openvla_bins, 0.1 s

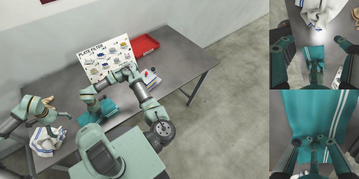R -258 164 986, 6 57 82, 20 80 -56, 0, tips 0 -5 146, 5 2 146, -12 6 146. L -442 201 806, 6 57 82, -89 -35 30, 120, tips 0 68 146, 59 -34 147, -59 -34 146. Base. Camera 913, -5 -57 -82

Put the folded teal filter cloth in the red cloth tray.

127 125 124 128 128 128 75 128 128 128 128 128 128 128 128 128 128 128 128 128 128 128 216 128 128 128 128 128 128 128 128 128 128 128 128
